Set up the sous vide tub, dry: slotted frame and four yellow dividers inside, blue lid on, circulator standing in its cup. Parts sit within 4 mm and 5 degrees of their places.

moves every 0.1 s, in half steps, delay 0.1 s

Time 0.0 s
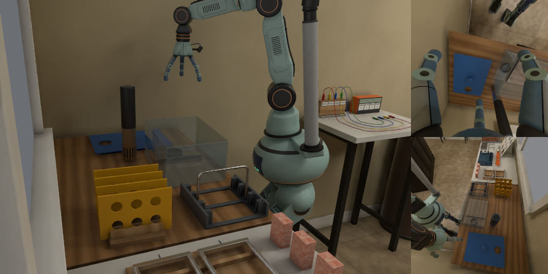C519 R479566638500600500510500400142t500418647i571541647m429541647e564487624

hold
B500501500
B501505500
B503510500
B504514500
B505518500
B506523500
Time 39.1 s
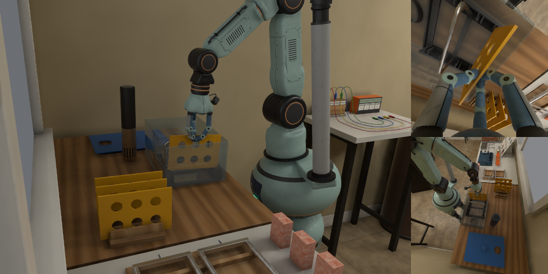C519 R497598528495600499536501407000t500490646i505505645m495505645e565485561

R504510501501500498500
R496516499499500496500
R491522497495500492500
R488524498488500487500
R489526500483498483500
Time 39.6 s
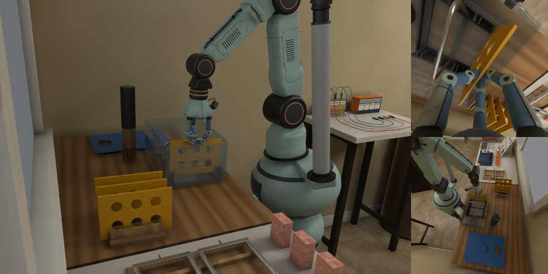C519 R496603527501600495536495407000t500490646i505505645m495505645e559486558

R491524501480498484500
R494520500482500491500t500529479
R498514499489500496500
R500508500494500498500
hold
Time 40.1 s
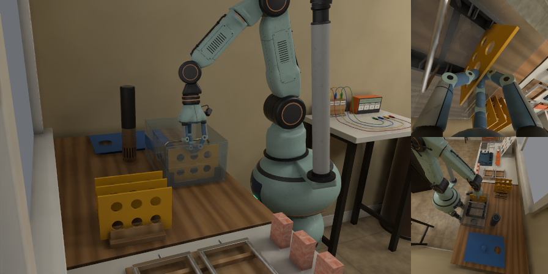C519 R495607527509598483535480408000t500491645i505506645m495506645e552488556

hold
Rt500528480m532479467
Rt500521487i476484479m524483478
Rt500505496i494494494m506494493
Rt500493501i508502501m492502501
Rt500492501i509503501m490503501
Rt500492502i508502502
Rt500496501i505502502
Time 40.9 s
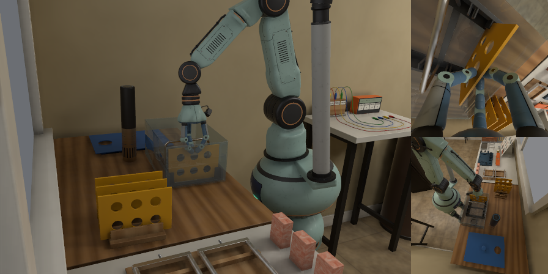C519 R495607527509598482535480409015t500483646i513508646m487508646e552488556

Rt500499501
Rt500501500
hold
hold
R499486502
R498468506t500498500i502501500m498501500
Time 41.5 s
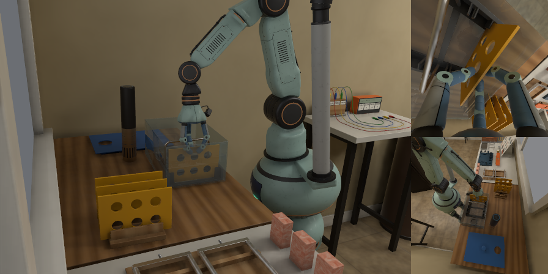C519 R495607527509598482535480409019t500483647i515509647m485509646e553488557

R496448505
R496438501
R488438487502500501500
R478448473
R463466455504500501500
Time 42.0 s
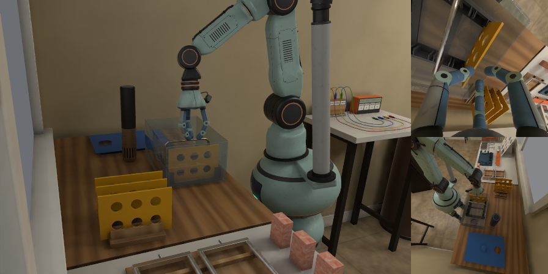C519 R493592526508598483535481408023t500481647i516510647m483510646e559486558

R450480437506500502500
R444494427508500503500
R443504422507502505500
R443510418507502505500
R445512416505502504500
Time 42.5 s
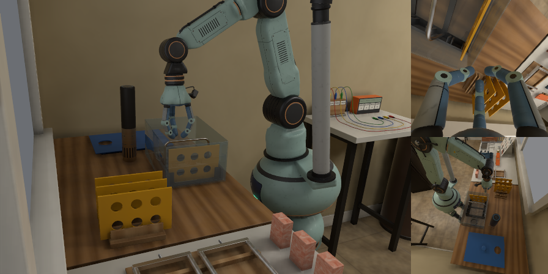C519 R479589508506599489535488407023t500481647i516510647m483510646e544491550

R444516414505500504500
R445518416507500505500
R448518413507500505500
R450518414504502506500
R451518417505502504500
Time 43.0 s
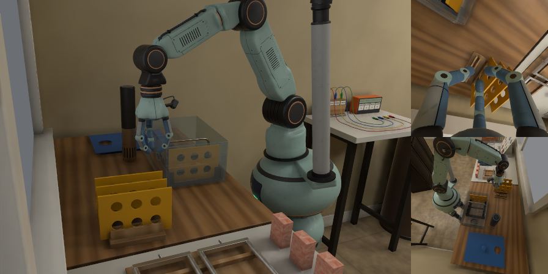C519 R464594485503600496535496406023t500481647i516510647m483510646e528502534

R453518419505500504500
R462518433503500503500
R475516453501500503500
R484510473
R494506487499500502500
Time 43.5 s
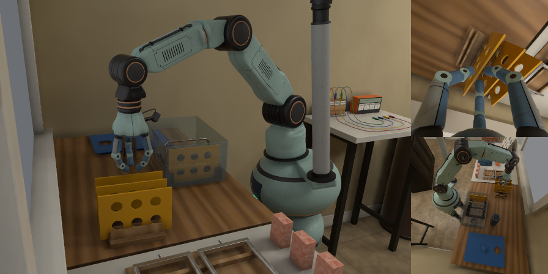C519 R454598468501600500534500406023t500481647i516510647m483510646e519515521

hold
hold
R500498500
hold
R500502500
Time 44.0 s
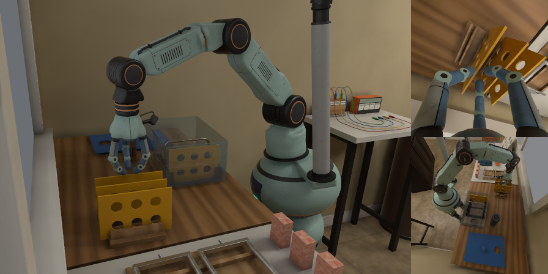C519 R454599467500600500534500406023t500481647i516510647m483510646e519515521

R500512500
R500522500t500506500i495497500m504498500
R500528500
R500530500t500506500i495497500m504498500
R500522500t500506499i495497499m504497500
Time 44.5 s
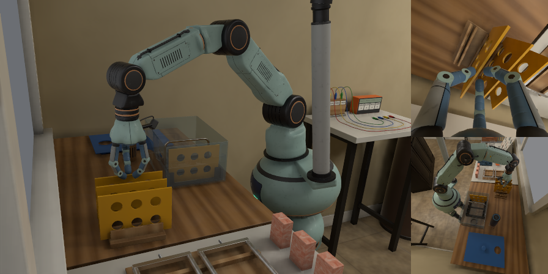C519 R454604467500600500534500406014t500486647i513508647m486508646e518516520

R500512500t500506500i495497500m504497500
Rt500501500i499499500m504497500
Rm505497500
R500502500t500499499
Rm505496499
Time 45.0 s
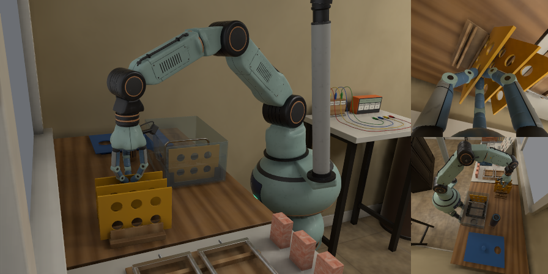C519 R454606467500600500534500406008t500487647i510507647m491506647e517517520

Rt500502499i498498499m502498499
Rt500514493i484490490m516490489
Rt500525485i471483477m528483476
Rt500532477i466480466m534479464
R500496500t500531478m533479466
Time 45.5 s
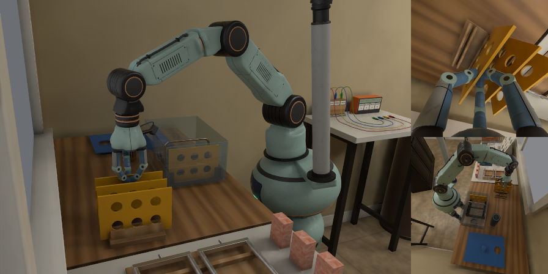C519 R454606467500600500534500406000t500489646i506504645m495504646e517517520

R500482500
R500466500
R503456503
R507452509
R517446523
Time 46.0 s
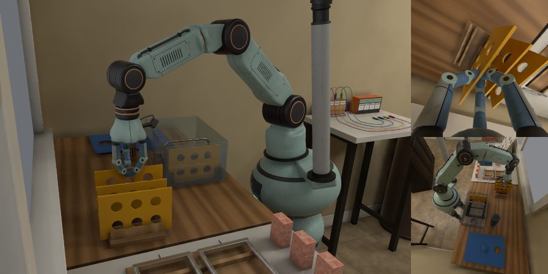C519 R454599467500600500534500406000t500490646i505505645m496504645e520514522

R527438542
R537434558499500502500
R543432569
R546434574
R548436579502500501500
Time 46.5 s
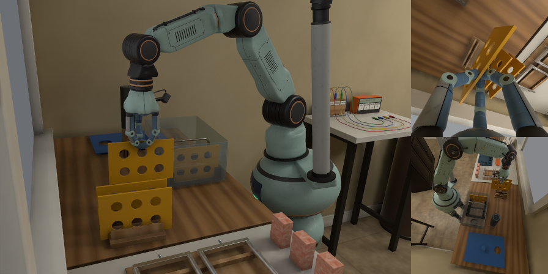C519 R463582481498600499534500406000t500490646i505505645m496504645e533499536

R549442583501500503500
R551446589
R550452590500500500500
R550458592502498501500
R549468594501498503500
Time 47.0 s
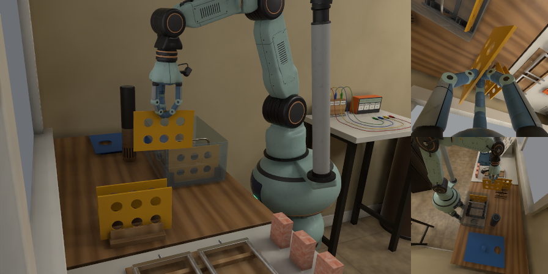C519 R476567504496600499535500406000t500490646i505505645m496504645e553488553

R548476598
R547488600
R545502599502500501500
R539522586
R531538568
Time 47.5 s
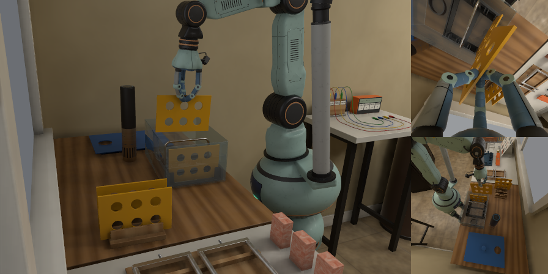C519 R489564530494600498535500406000t500490646i505505645m496504645e574485563

R518556545
R507568522
R503580510
R501580504
R500570500
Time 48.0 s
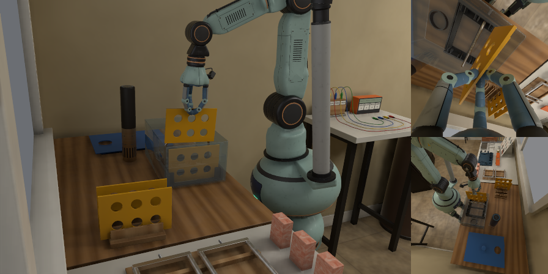C519 R493582539495600499535501406000t500490646i505505645m496504645e572485562

R500558500
R500538500
R500516500
R500506500
R500502500
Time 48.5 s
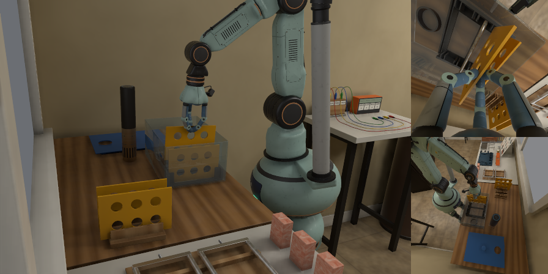C519 R493593539495600499535501406000t500490646i505505645m496504645e568485561

hold
hold
R502506501497500501500
R501514503497500503500
R499520502
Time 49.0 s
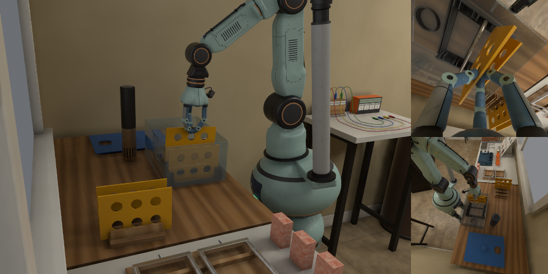C519 R493595539494600498535500406000t500490646i505505645m496504645e568485561

R502522501
R504514501
R506508502
R504510501
R500516500503500497500
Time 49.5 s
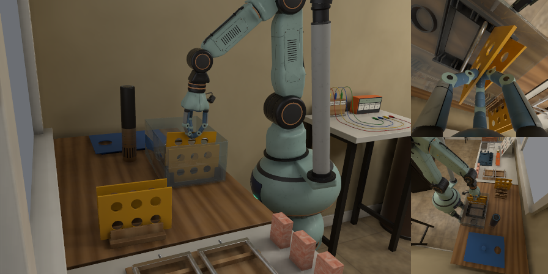C519 R494599539494600498535500406000t500490646i505505645m496504645e566485560

R492522497510500497500
R489526494518500498500
R490528492523500500500
R494526494525500502500m532479466
R497520497519500505500
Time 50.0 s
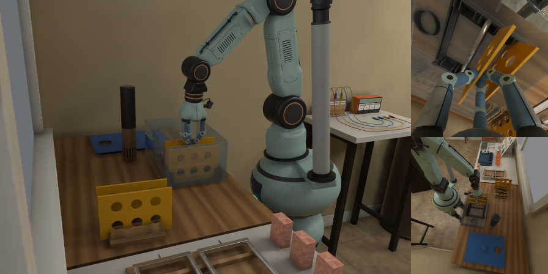C519 R492606538495599514535515408000t500490646i505505645m496505645e556487557

R498514499513500505500
R499508502
R499504502
Ri469479468
hold
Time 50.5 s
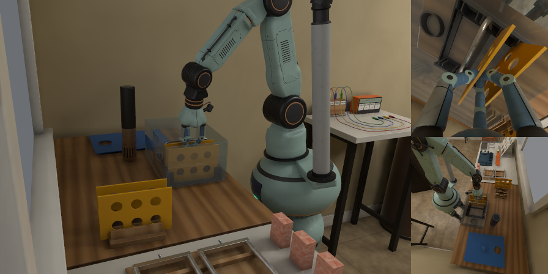C519 R492607538493598519535520409000t500490646i505505644m495504645e554487555

hold
Rt500524484i476483478m526483476
Rt500508494i493493493m508494492
Rt500496500i508502501m493503500
Rt500494500i510503502m490504501
Rt500494501
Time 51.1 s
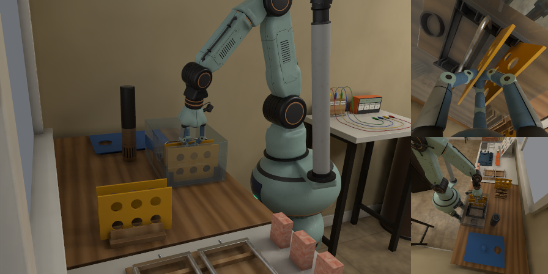C519 R492608538493598519535521409005t500487646i508506644m493505644e554487555

hold
Rt500499501
hold
Rt500501500
hold
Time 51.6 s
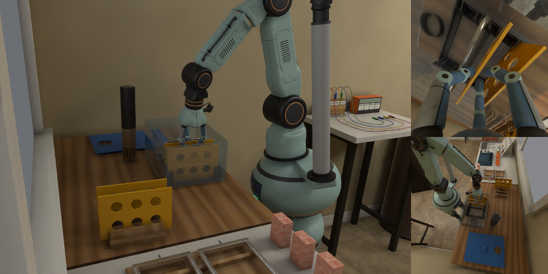C519 R492608538493598519535521409018t500482647i515508646m485508646e554487555

hold
R501482496
R503464492t500498500i502502500m498501500
R500448489
R495440483t500498500
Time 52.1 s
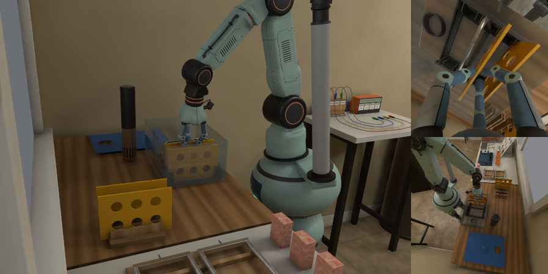C519 R492603537493598519535521409020t500482647i515509646m485509646e558487557

R483444464498500499500
R472454443496500499500
R462472423495502496500
R456486410492502497500
R453496400491500497500
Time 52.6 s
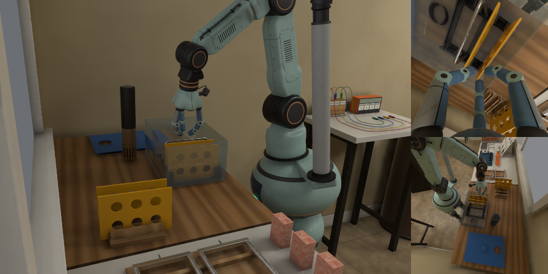C519 R485591523494598517534518408022t500481647i516510646m483509646e552488553

R456504399491500497500
R458508400491500497500
R456510397488500498500
R456514397488500498500
R458516400490500498500
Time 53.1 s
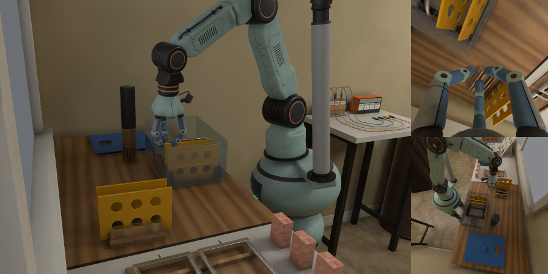C519 R473592495497600508535509407022t500481647i516510646m483509646e536496538

R458516398490500498500
R461516397490502498500
R462516399492502499500
R463516402494500498500
R470516417
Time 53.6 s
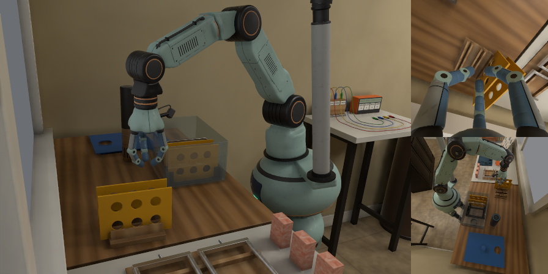C519 R463596467500600502534501406022t500481647i516510646m483509646e523511521

R478514437497500501500
R488508464
R493504485
hold
R498502499
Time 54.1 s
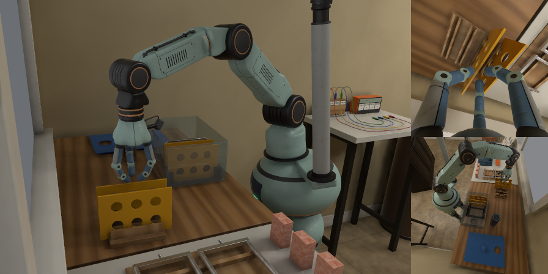C519 R458599455500600501534500406022t500481647i516510646m483509646e519519515

hold
R500500500
R500500500
R500510500
R500522500t500505500i497498500m504498500
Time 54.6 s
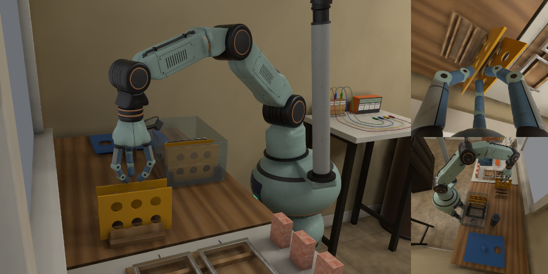C519 R458600455500600500534500406022t500481647i516510646m483509646e519519515

R498530499
R498532499t500505500i496498500
R498524499t500505500i496498500m504498500
R500512500t500505500i496498500m504498500
Rt500505500i496497500m504498500
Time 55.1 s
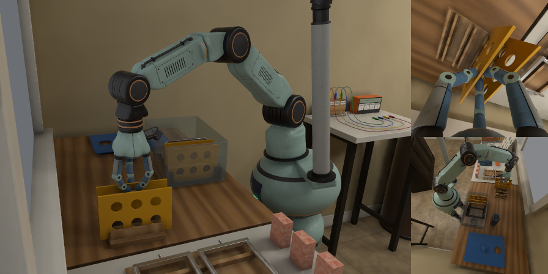C519 R458606455500600500534500406010t500488647i512507646m488507647e518521514

Rt500500499i496497500m504497500
Ri501500500m505497500
R500502500t500500499m505496499
Rm505496500
Rt500511495i486492492m513492491
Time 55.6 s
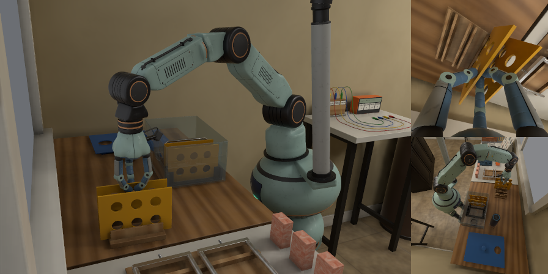C519 R458606455500600500534500406008t500487647i511507647m493505648e518521514

Rt500522487i472484480m526484478
Rt500531477i464479466m534479462
R500498500t500530478i467480468m532479465
R500482500t500529479
R500464500
